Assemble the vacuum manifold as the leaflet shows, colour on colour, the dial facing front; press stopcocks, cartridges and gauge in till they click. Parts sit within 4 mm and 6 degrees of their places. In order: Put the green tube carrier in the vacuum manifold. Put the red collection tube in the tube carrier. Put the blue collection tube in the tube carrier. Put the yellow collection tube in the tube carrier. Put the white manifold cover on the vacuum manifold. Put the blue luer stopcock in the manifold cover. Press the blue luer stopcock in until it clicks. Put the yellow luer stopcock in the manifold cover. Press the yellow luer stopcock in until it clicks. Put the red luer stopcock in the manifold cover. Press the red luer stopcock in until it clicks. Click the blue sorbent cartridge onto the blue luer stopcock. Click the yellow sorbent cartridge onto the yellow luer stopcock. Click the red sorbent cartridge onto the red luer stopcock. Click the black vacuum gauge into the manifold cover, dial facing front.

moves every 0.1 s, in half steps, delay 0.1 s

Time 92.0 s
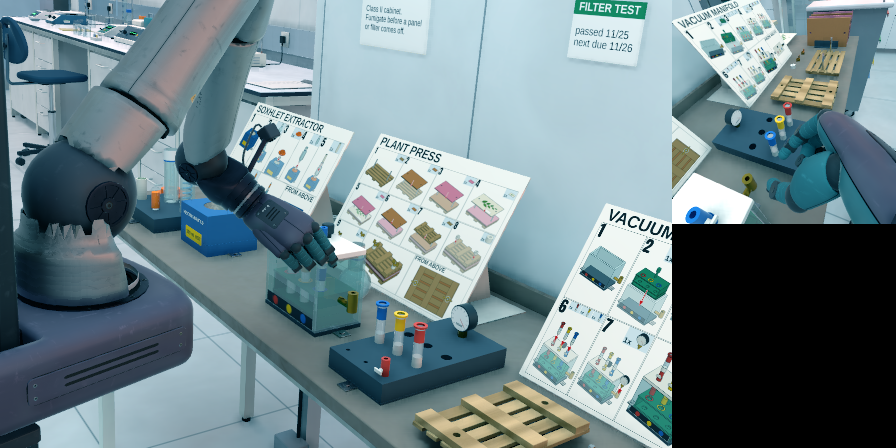C517 R502599532552574543563501422014t515527624i515567625m506544574r490540566l479539559e475488489

R560546387500508498500e543516475
R560546387500508498500e548520476
R558548391500508498500e550526480
R557554399500508500500e555534484
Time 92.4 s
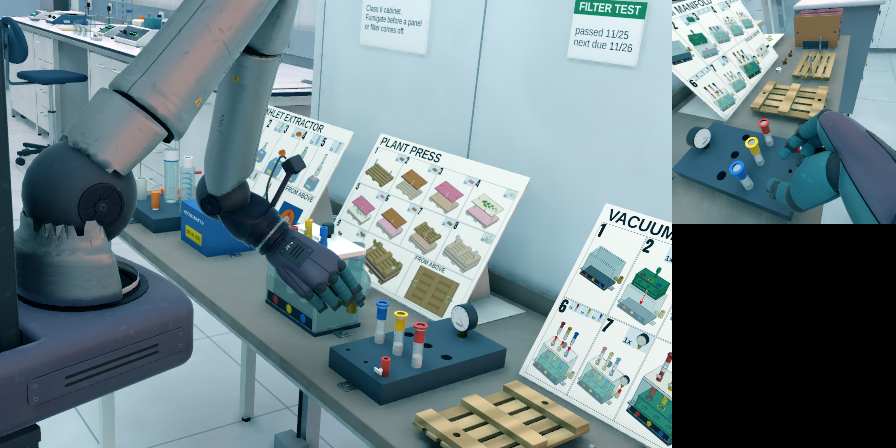C517 R514608511555573541559501419014t515527624i515567625m506544574r490540566l479539559e483491484

R549560422500506500500e558548495
R541564451e557558508
R530562477
R519554494
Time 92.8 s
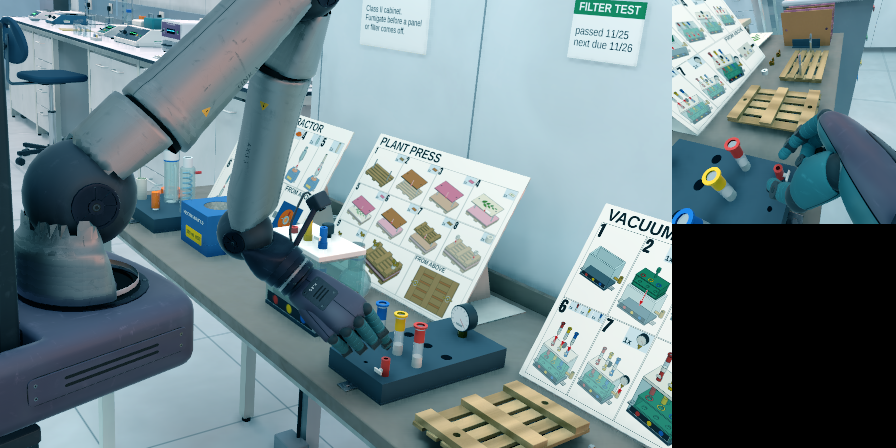C517 R522618500556573539557501418014t515527624i515567625m506544574r490540566l479539559e493500485

R512538501
R506520501
hold
hold
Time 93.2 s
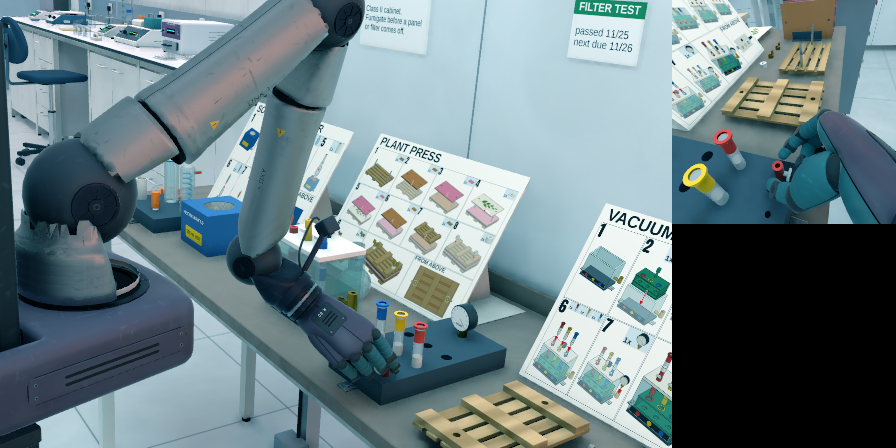C517 R525624500556573539557500418014t515527624i515567625m506544574r490540566l479539559e496504487

hold
Rt500505500i500495500
hold
Rt500505500i500495500
Rt500505500i501495500
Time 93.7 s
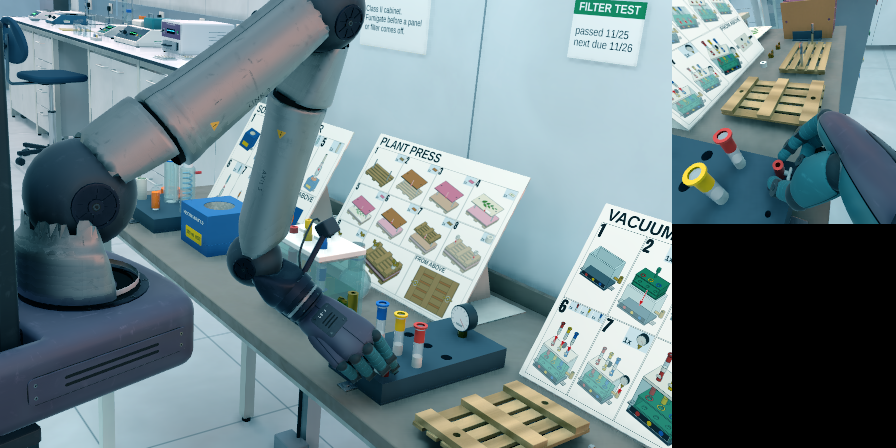C517 R525624500556573539557500418008t515531625i515563625m506544574r490540566l479539559e496505487

Rt500505500i501495500
Rt500505500i501495500
Rt500501499i500498499
Rt500505498i500494498m500500499l500500499
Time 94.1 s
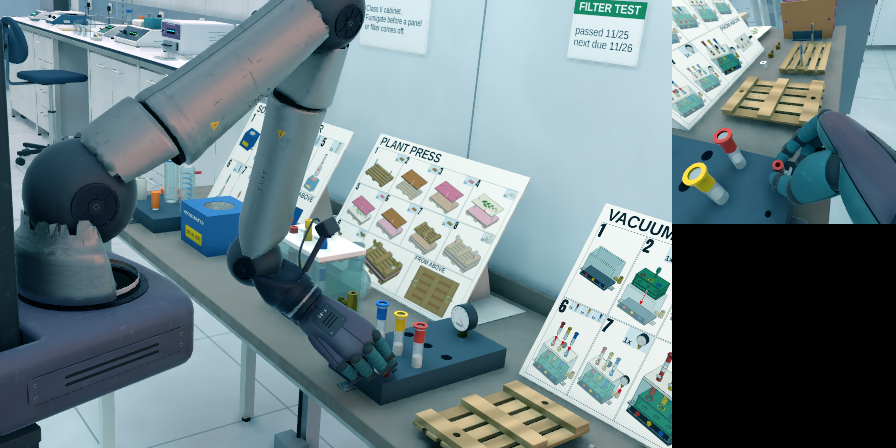C517 R525624500556573539557500418003t515534625i516559626m506544574r490540566l479539559e496505487

Rt501510496i501490496m500500497r500500497l500500497
Rt501512496i502489496l501500497
R498496498m500500497r500500497
R498482498m500500497r500500497l501501497
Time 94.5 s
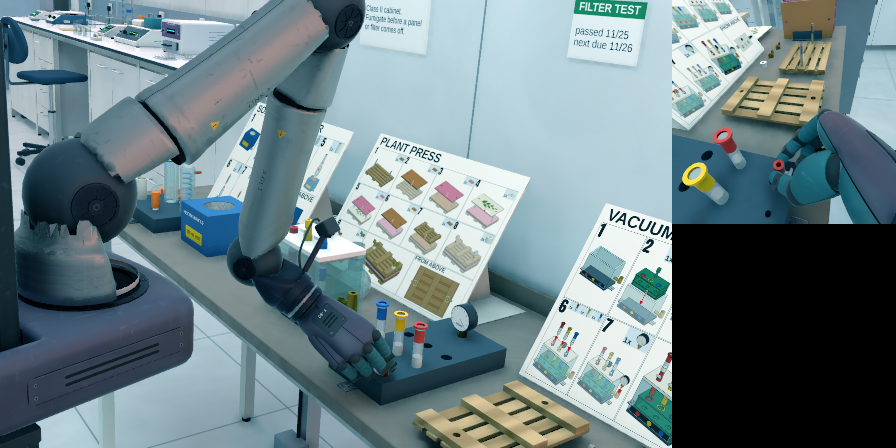C517 R525624500556573539557500418001t515535624i516558625m506544572r490540563l479539557e496505487

R496464500m500500497
R490436503m500500497r500500497
R479414512t501507498i501493498m500500497r500501497l500500498
R466408540t500504499i500496499m500500497l500501498
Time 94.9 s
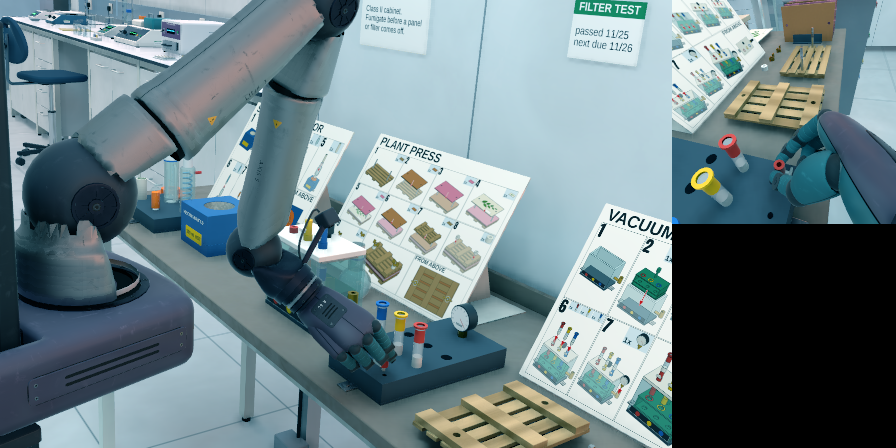C517 R524618500556573539557500418001t515535624i516558625m507544568r490540560l479540554e490496483

R452416574500496500500l500501499
R443432601i500495498r499502500
R441444615500494500500t501506498i501493498
R437452620t501508498r500501499e465492530
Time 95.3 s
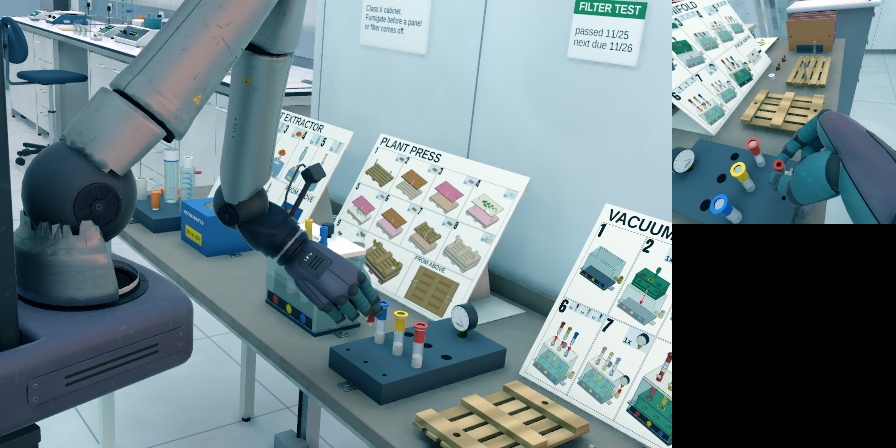C517 R517606509556573539558500418002t515535624i516559625m507544565r490541558l479541553e481488482

R437454622500494500500t501509497i501492497m500500499r500501498l500501499
R437456622500494500500m500501498
R439456622500494500500i502491497
R439454622502494500500l500500499
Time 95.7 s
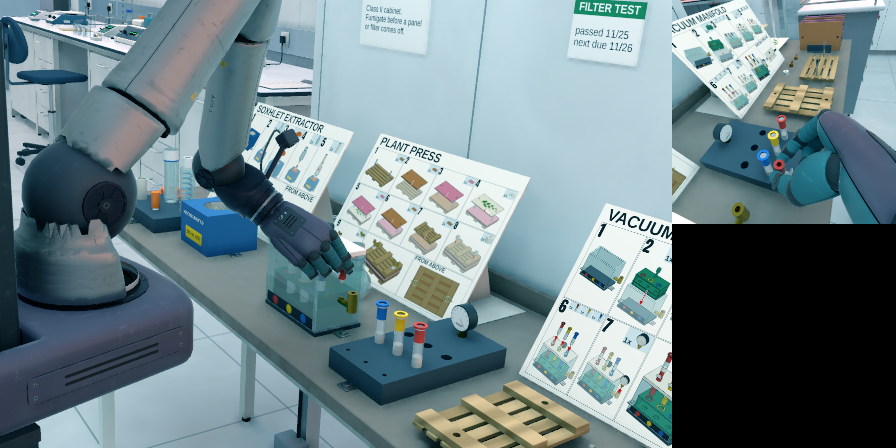C517 R506597532554573541560500420001t515535624i516558625m507545564r490543557l478542552e474488489

R439454620502494500500m500500499
R437454620502494500500t500507499i500492498r500501499
R439456620500494500500t500506499i500493498m500499500
R439456620500494500500t500505499i500495498m500499501r500500501l501500501
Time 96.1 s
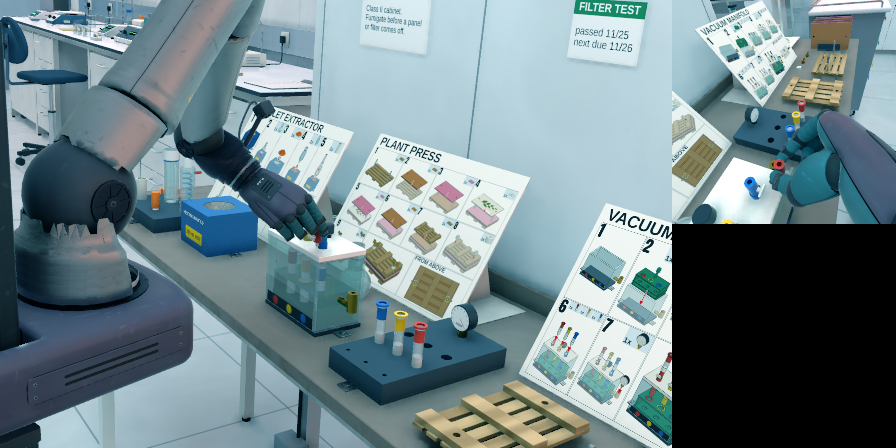C517 R495590552553573543563500422002t515535624i516558625m507545563r490543556l478542551e469490497

R445464617t501505499m500499502r500499502l501499502
R461488599502496500500t501505498m500500502
R482518574502496500500t501506498
R501538546t500507497i501493498
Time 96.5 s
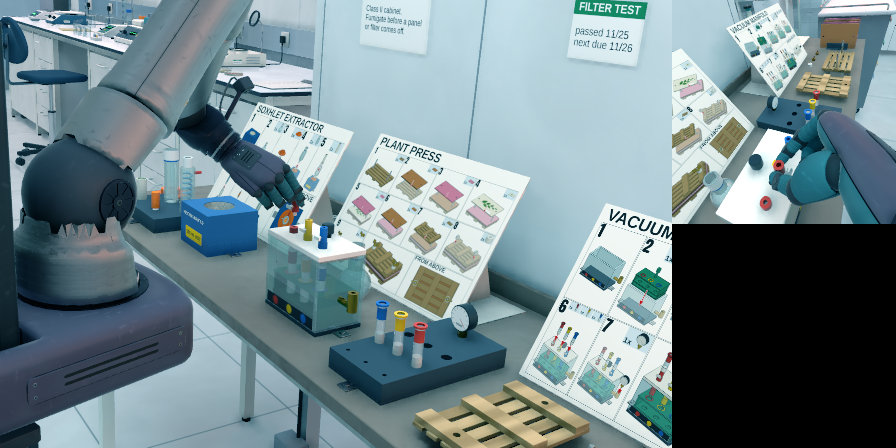C517 R487585571552573544564500423002t516535624i516559625m507544565r490542558l479541553e466496506

R509540525t500508498i501492498m500500499r500500499l500501499
R509528509
Rr500501498
Rm500501499l500500499
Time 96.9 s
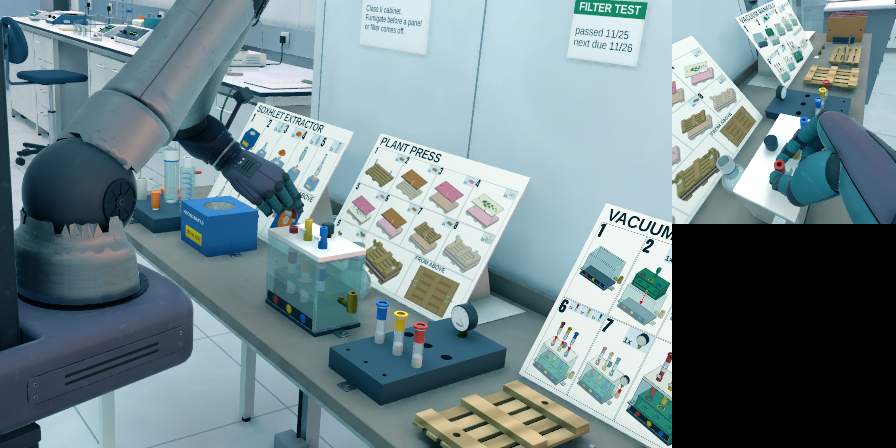C517 R488591576552573545565500424001t515535624i516558625m507544564r490542557l478542552e467500510

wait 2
R500500496
R499500494
R499502494
R499502494
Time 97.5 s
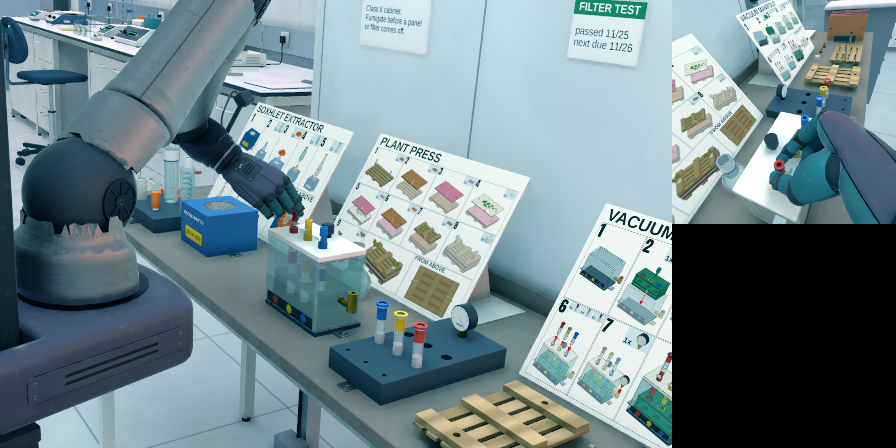C517 R488592576552573545565500424002t515535624i516558625m507545563r490543556l478541551e467500510

R500506496
R500508496
R500508500496504498500
R500506502492508499500
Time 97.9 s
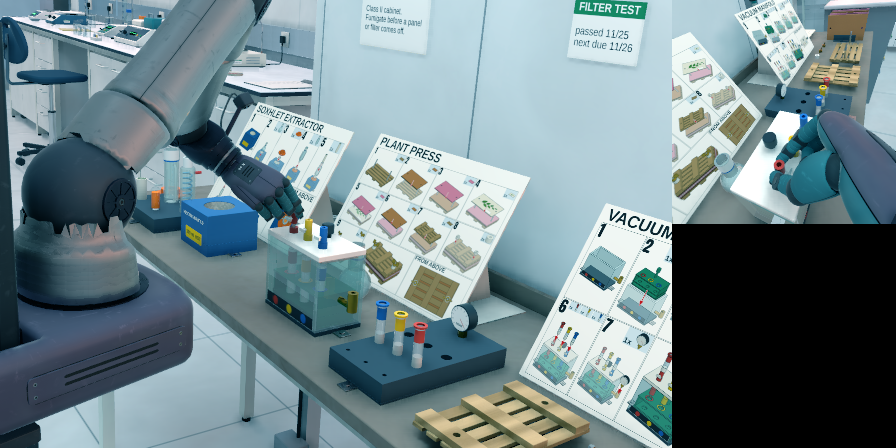C517 R488593575552573545565500424002t515535624i516558625m507545563r490543556l478541551e467501510

hold
hold
R500500496498502500500
hold
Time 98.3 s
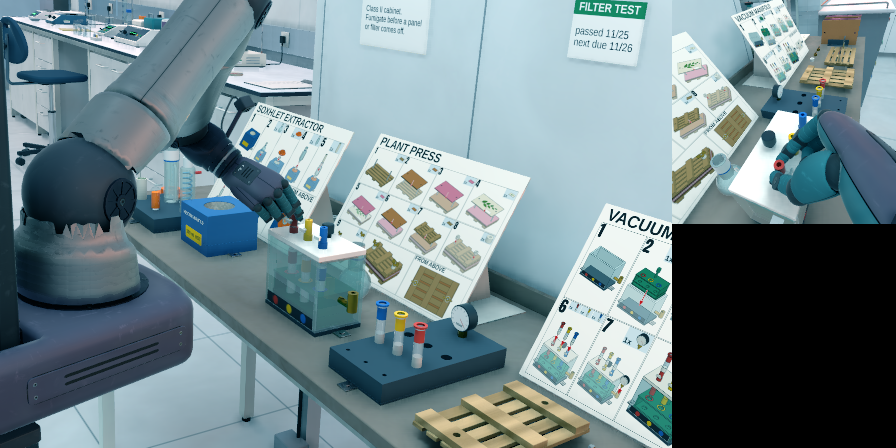C517 R488594576553574540563497422002t515535624i516558625m507545563r490543556l478541551e466503512

hold
hold
R500500498t500504499i500496499
R500502498t500501500i500499500
Rt500498500i500502500
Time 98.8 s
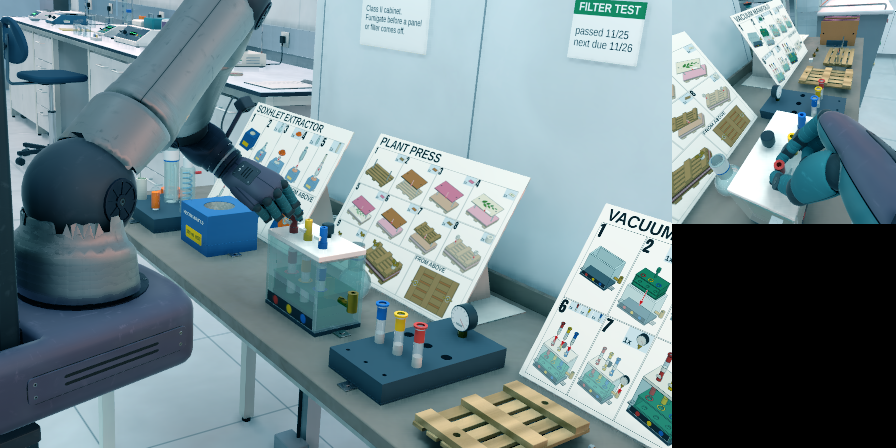C517 R488594576553575540562497422002t515535624i516559625m507545563r490543556l478541551e466503512

Rt500496500i500504500
Rt500494500i499506500m500500502r500499502l500499501
R502496498m500497504r500500504l500499504
R500486498m500499504r500498506l500499503
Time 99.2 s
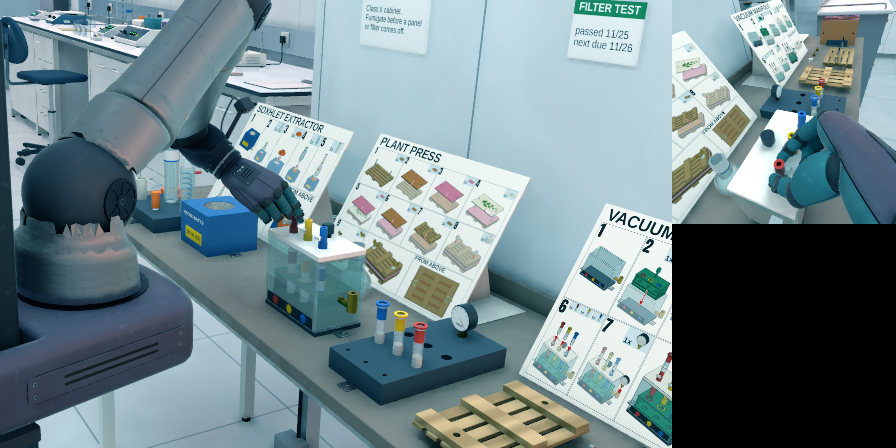C517 R487595576554575540562497422009t515530624i515564626m507545564r490542557l478541552e466504513

R500476498m499499507r500499503l501499505
R496468500r500500502
R494468503m500500505r500500502l500500503
R485478512m500500502l500500502
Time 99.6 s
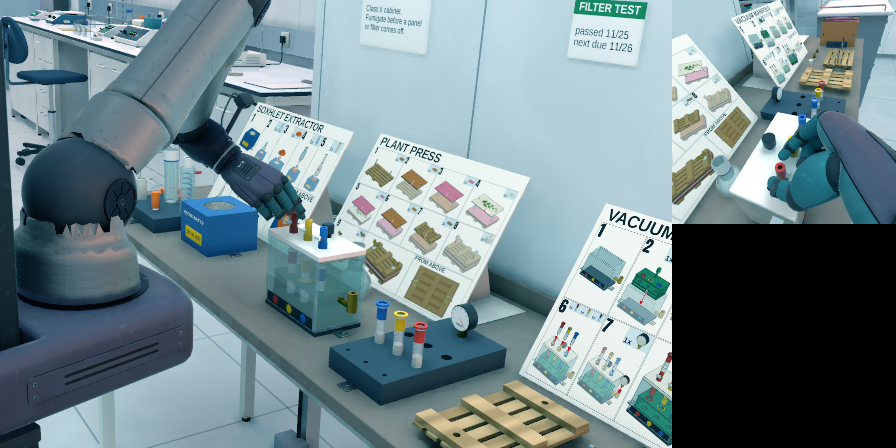C517 R487592576553575540562497422011t515529624i515566626m506543571r490541562l478540557e466502512

R480492518m500500502r500500502
R482500516r500500502
Rl501500501
R496498500r500499501
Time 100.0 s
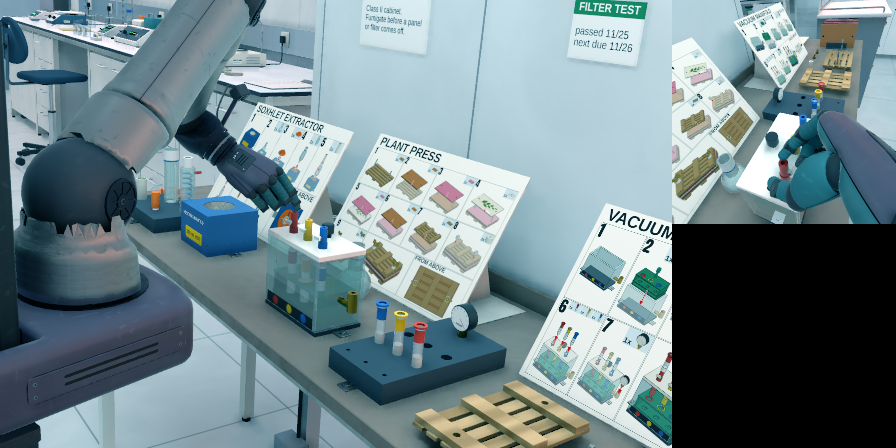C517 R484590579553575540562497422011t515528624i515566626m506543574r490541565l478540559e464503513

Rr500499501
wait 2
R500502498
R500506496500498500500
R500508496
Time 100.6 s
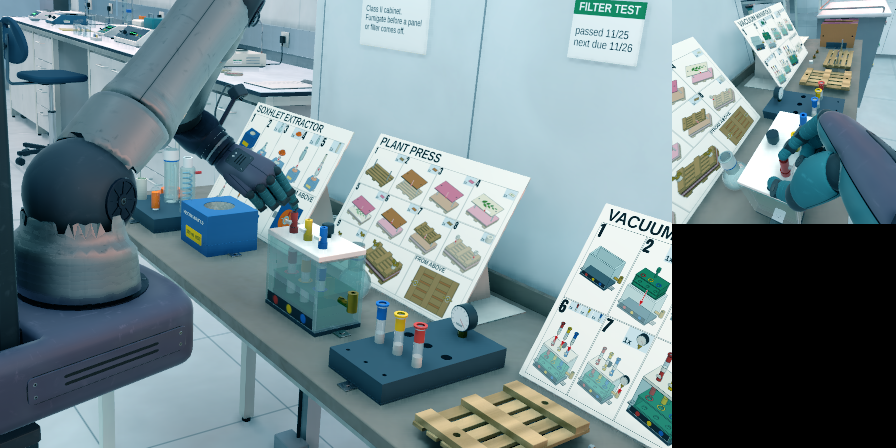C517 R484590579554575540562497422011t515528624i515566626m506543574r490540566l479540559e464503513

R502508496
R500510496
R500514496
R500516498
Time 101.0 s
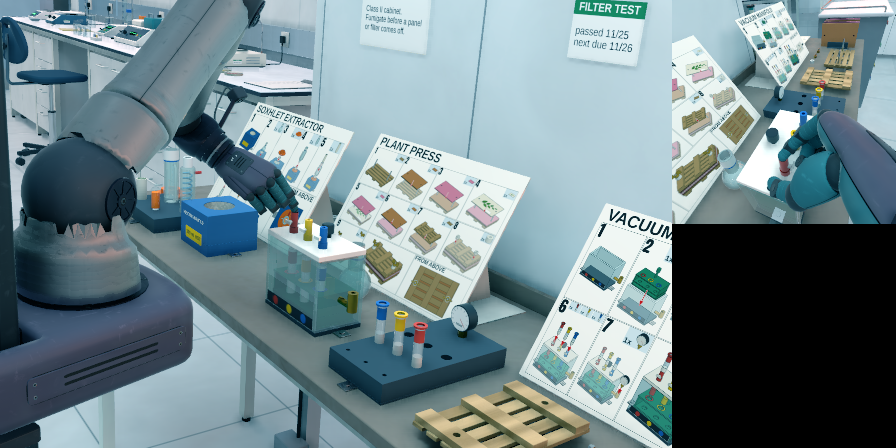C517 R484591579554574540563497422010t515528624i515565625m506543574r490540566l479540559e464503513

R500516498i499501500
Re509514505
R500514498
hold
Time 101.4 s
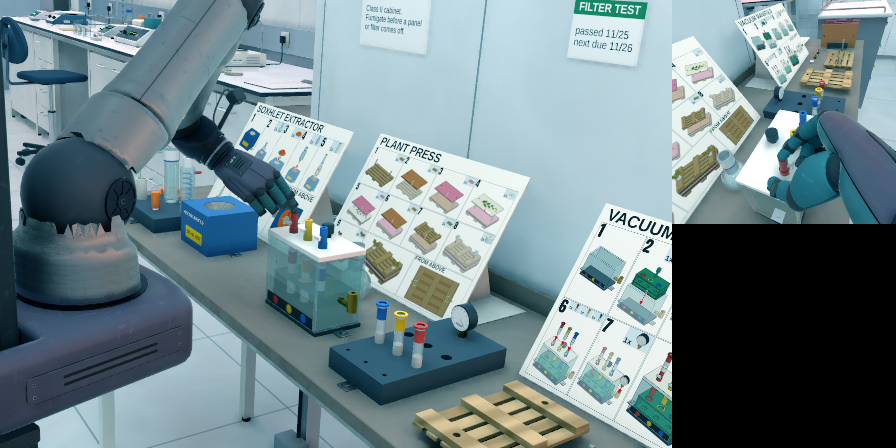C517 R484591579554574540563496422010t515528624i516564625m506543574r490540566l479540559e464504514

Ri498502500
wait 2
R500496496t500498500i497504501
R495480491i497505501
R479476460
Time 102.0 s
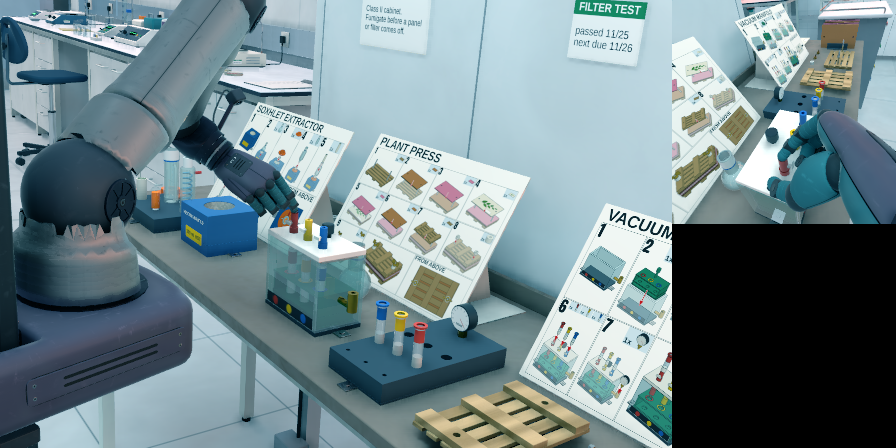C517 R484591579554574540563496422011t515528625i516564625m506543574r490540566l479540559e465504514

R469478423502502502500i498505500
R482502393i499501500
R508528380504504500500i500498500
R536546377
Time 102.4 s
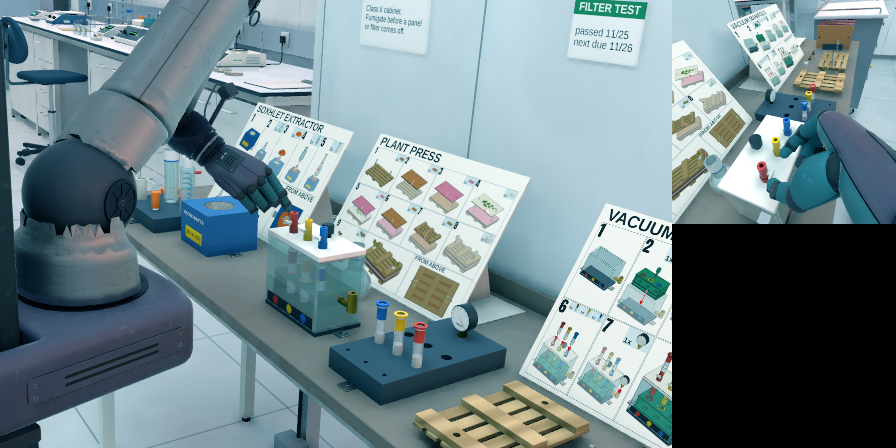C517 R481589567553574540563497422015t515527624i514569626m506543574r490540566l479540559e465497507

R550554377504504498500
R559556379
R565556382504504500500i500499500
R574556389502506500500
